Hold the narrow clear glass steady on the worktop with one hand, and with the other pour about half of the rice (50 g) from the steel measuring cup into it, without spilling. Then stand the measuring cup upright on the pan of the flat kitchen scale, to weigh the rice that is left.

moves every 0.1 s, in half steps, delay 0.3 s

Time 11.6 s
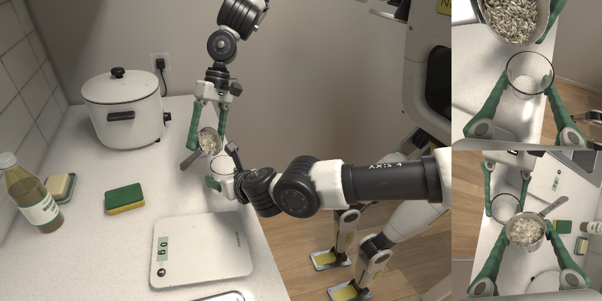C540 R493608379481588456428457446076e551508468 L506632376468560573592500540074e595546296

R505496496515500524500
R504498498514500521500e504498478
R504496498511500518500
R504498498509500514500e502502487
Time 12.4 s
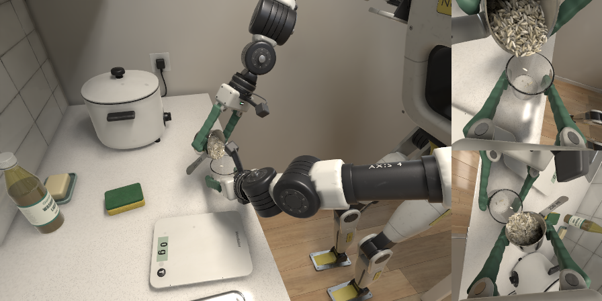C540 R495607378453584473443448436076e553503460 L506632376468560573592500540074e595546296

R504496498509500514500
R504498498509500514500
R504496498508500513500
R503496500508500513500
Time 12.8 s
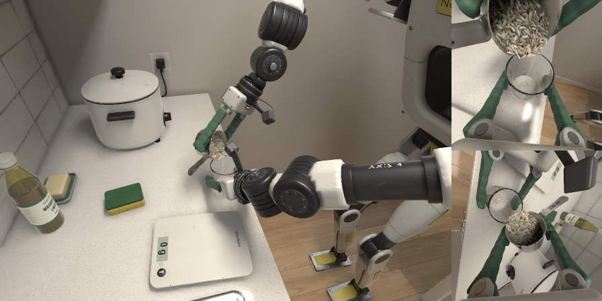C540 R496606377445580478448446433076e554503456 L506632376468560573592500540074e595546296

R504496498508500513500
R502496497509500512500e504512478
R502496497507500510500
R503498500506500509500e500516490
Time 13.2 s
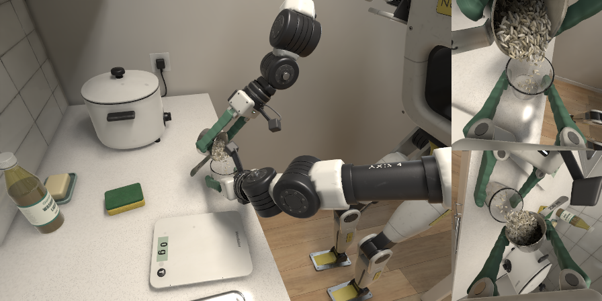C540 R496606377437575483454445430076e556502450 L506632376468560573592500540074e595546296

hold
hold
hold
hold
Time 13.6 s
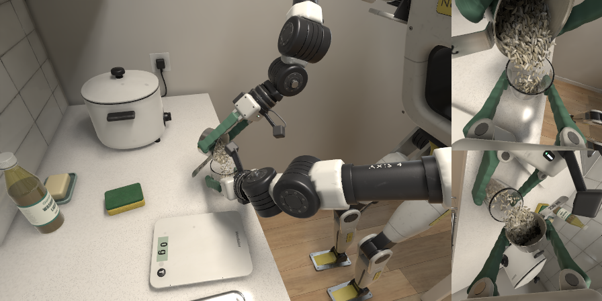C540 R497605377431571486458446427076e556505447 L506632376468560573592500540074e595546296

hold
hold
hold
hold
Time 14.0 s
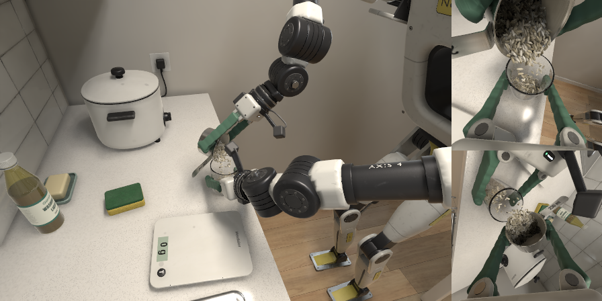C540 R497605377431571486458446427076e556505447 L506632376468560573592500540074e595546296

hold
hold
hold
hold
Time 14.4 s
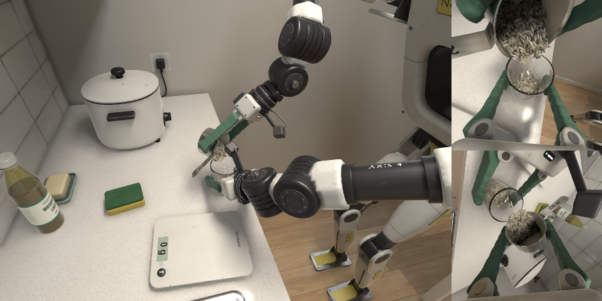C540 R497605377431571486458446427076e556505447 L506632376468560573592500540074e595546296

hold
hold
hold
hold
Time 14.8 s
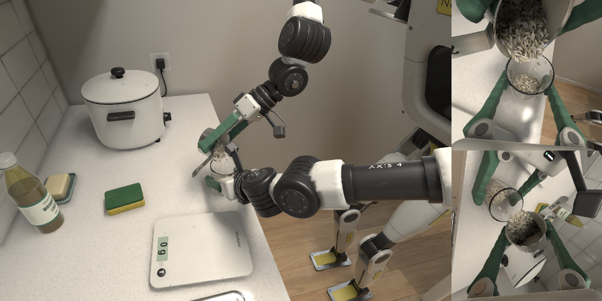C540 R497605377431571486458446427076e556505447 L506632376468560573592500540074e595546296

hold
hold
hold
hold
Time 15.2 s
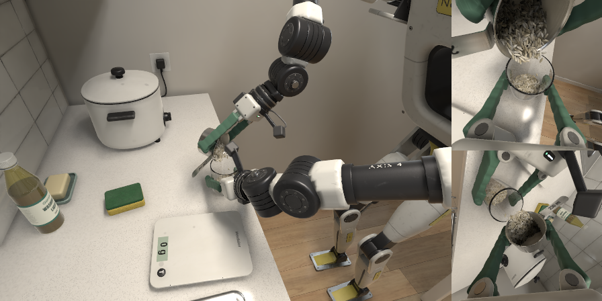C540 R497605377431571486458446427076e556505447 L506632376468560573592500540074e595546296

hold
hold
hold
R497502500498500496500
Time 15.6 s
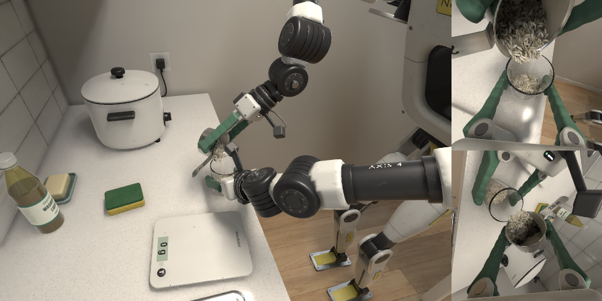C540 R497605377431571486458446427076e556505447 L506632376468560573592500540074e595546296

R496504502494500491500
R495504504489500482500
R494506505482500474500
R491504506480500470500
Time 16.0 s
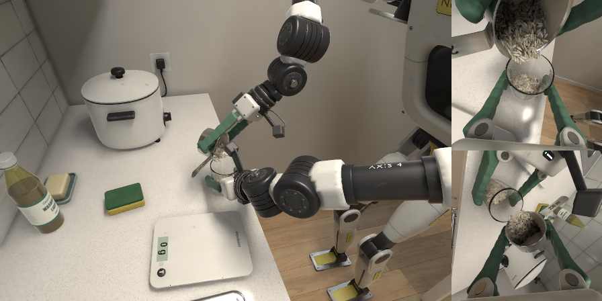C540 R497606377433573486457446428076e556505447 L506632376468560573592500540074e595546296

R491504506479500469500 L500502500500500500540
R493504502479500469500 L500502500500500500540
R495504504480500467500 L500502500500500500540
R495502504480500467500 L499498502500500500531
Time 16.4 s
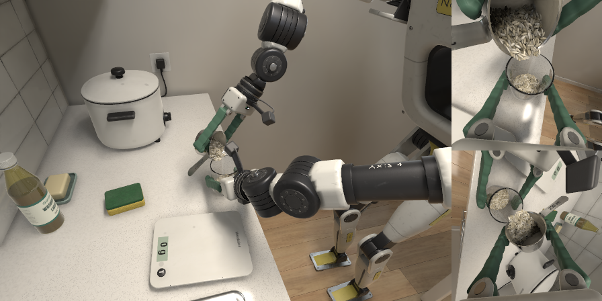C540 R495607378448582476446447435076e553506457 L506632376468560573592500540074e595546296

R494504505480500467500 L498498499
R494504505479500469500 L503492492
R492504507479500469500 L509486482
R489504504479500469500 L515472464
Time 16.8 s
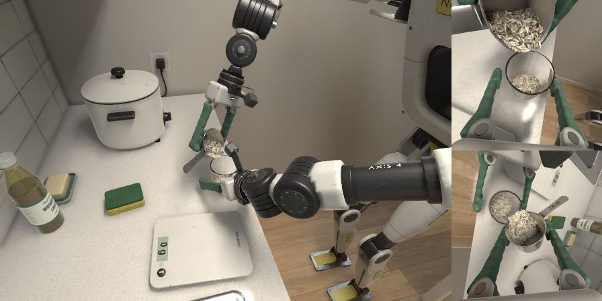C540 R494608378470588463433453442076e551510467 L506632376468560573592500540116e595546296

R488508506481500468500 L523460450
R488508506481500468500 L530452435
R486506502482502471500 L540454427500502500500e538454431
R475496486486514479500 L551464423
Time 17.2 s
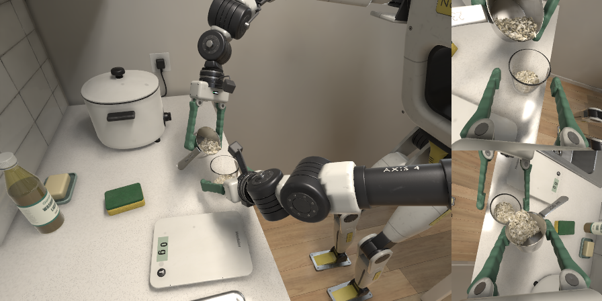C540 R492609380491586449423462449076e550517471 L508627370468560573591500540116e597544291

R464484465491526488500 L559478422
R464482452496534495500 L565488421
R472488448498538499500 L565490421
R485494451497540500500 L565492424e561478443
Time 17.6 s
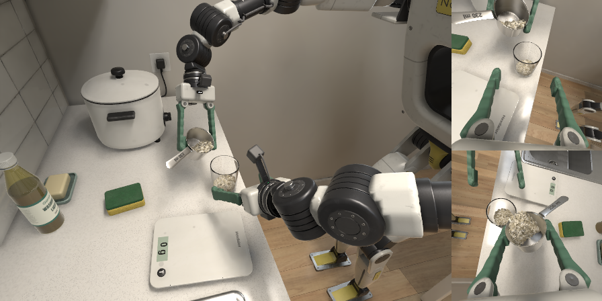C540 R487609379503579439413472459076e551525464 L517619354468560573592501540116e606535275

R497502455497538500500 L564492426e562476449
R501506458496538499500 L564490426
R507506458493538500500 L563490424
R510510457492538501500 L559494429
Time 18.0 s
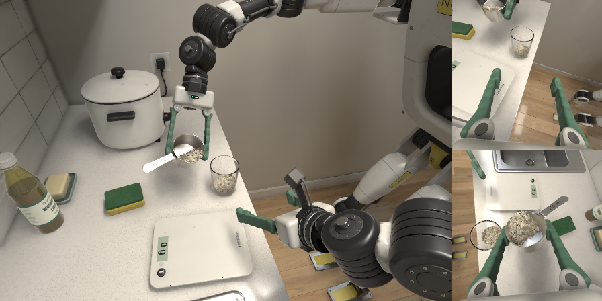C540 R482607367488579439405474485076e551527459 L532617337468560573592500540116e620530261

R511510458492536501500 L549494442
R513512460490536500500 L533496460
R516514459487536500500 L520498477
R517516461487536500500 L510500490
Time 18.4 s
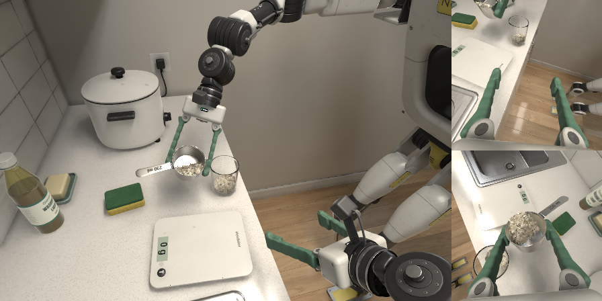C540 R483609358470576442405474514076e551532461 L545615321468560573592500540116e635527251

R517514461487534500500
R519514459486534502500
R519514459483534502500
R520516460482534504500
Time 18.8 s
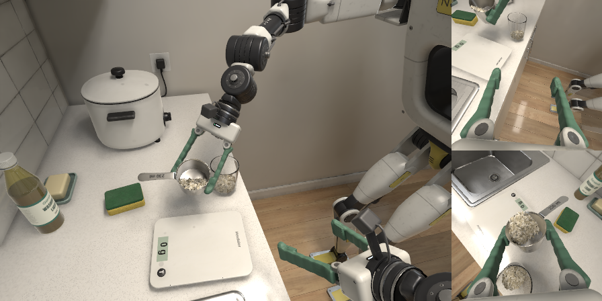C540 R487612350455571446412477542076e553539459 L549614317468560573592500540116e641526248

R519516462482534504500 L500500500
R520516460482532504500
R520516460479532504500
R520516460479530504500
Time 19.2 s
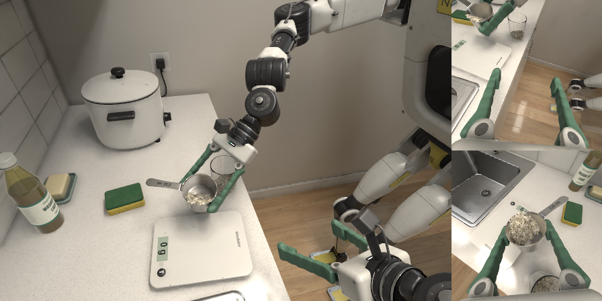C540 R491616341440563451427482566076e556547452 L549614317468560573592500540116e641526248

R521516463479530504500
R518524466481526505500
R515534471484520505500
R508532483489512504500
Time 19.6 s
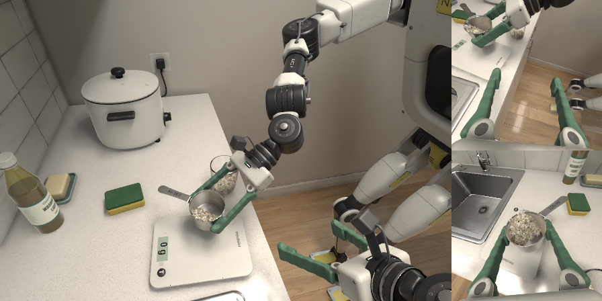C540 R495619332428555458445492583076e562556442 L549614317468560573592500540116e641526248

R504526495
R499514502
hold
hold
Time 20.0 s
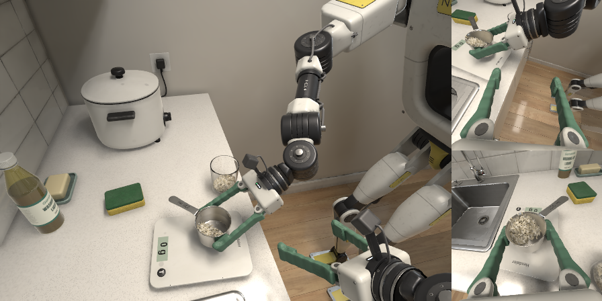C540 R498626327421549463457500590076e570562432 L549614316468560573592500540116e640526248

R502500501
hold
R500500500
hold
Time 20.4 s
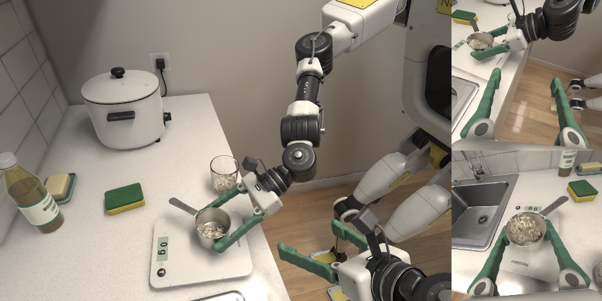C540 R498627327421549462457500590076e571563432 L549614317468560573592500540116e641526248

hold
hold
hold
R500504500
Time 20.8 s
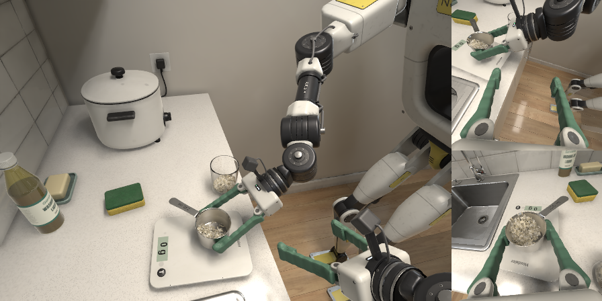C540 R498627327421549462457500590076e571563432 L549614317468560573592500540116e641526248

R500508500
R502512501
R503512500
R501510498
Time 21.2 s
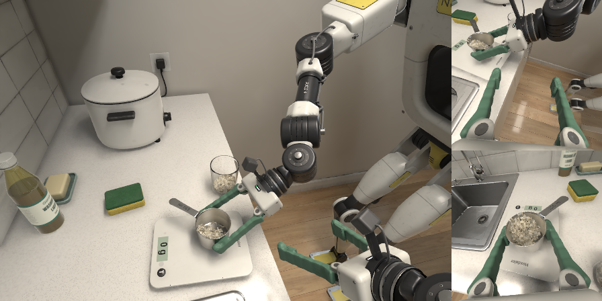C540 R498628327421549462457500590076e571563432 L549614317468560573592500540116e641526248

R500506500
R500504500
hold
hold
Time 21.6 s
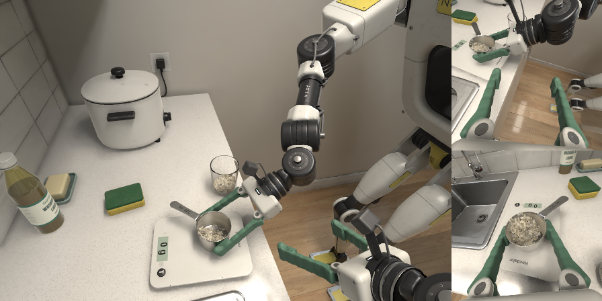C540 R498630327421549462457500590076e572564431 L549614317468560573592500540116e641526248

R500504500501500498536
hold
hold
hold
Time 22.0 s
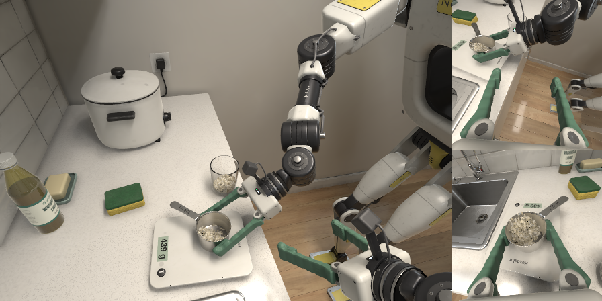C540 R498630327421549462457500590076e572564431 L549614317468560573592500540116e641526248

hold
hold
hold
hold
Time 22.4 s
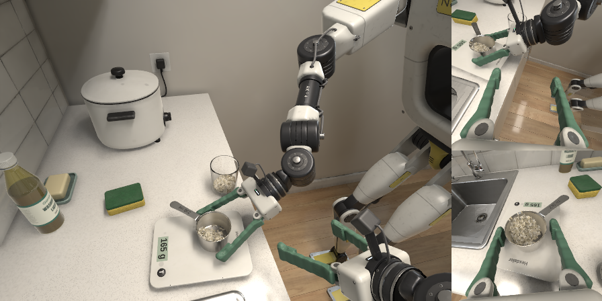C540 R498631327421549463457500590110e573564430 L549614317468560573592500540116e641526248

R506496502
R514492505
R528482513
R546470525
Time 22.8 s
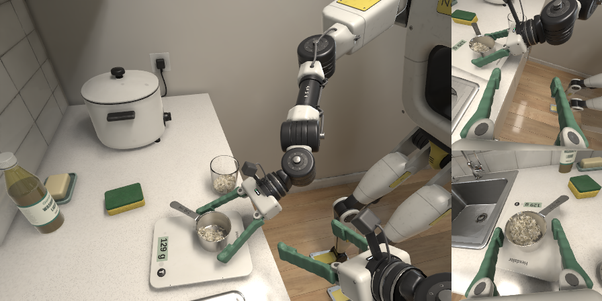C540 R498631327421549463457500590112e573564430 L549614317468560573592500540116e641526248

R561458532
R572448534
R567440531
R553436526
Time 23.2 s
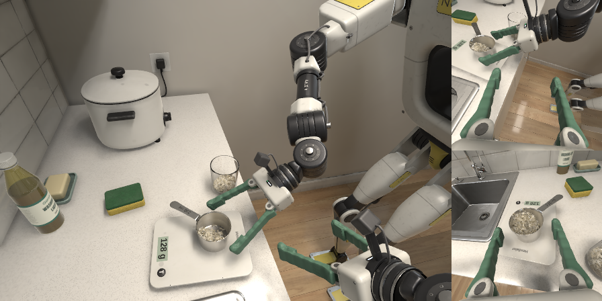C540 R506625331421549462457500590112e568564437 L549614317468560573592500540116e641526248

R537446518
R523464513
R514480505
hold
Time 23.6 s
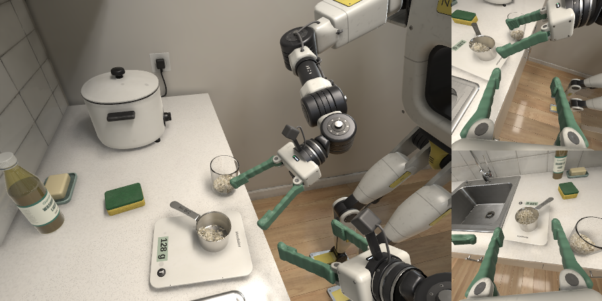C540 R519612337422549462457500590112e563563448 L549614317468560573592500540116e641526248

hold
hold
hold
hold
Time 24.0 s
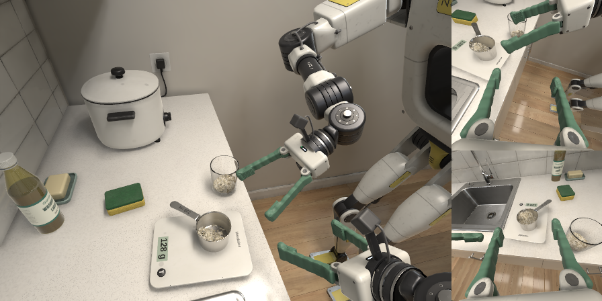C540 R522608338422549463457500590112e563564450 L549614317468560573592500540116e641526248

hold
R500500500
hold
hold
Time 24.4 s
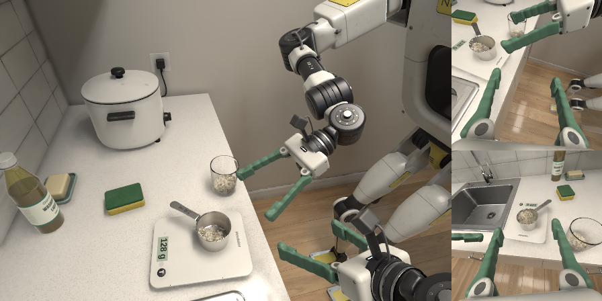C540 R522608338421549463457500590112e563564450 L549614317468560573592500540116e641526248

hold
hold
hold
hold
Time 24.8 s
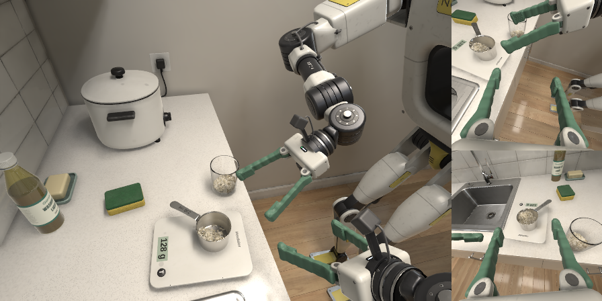C540 R522608338421549463457500590112e563564450 L549614317468560573592500540116e641526248

done
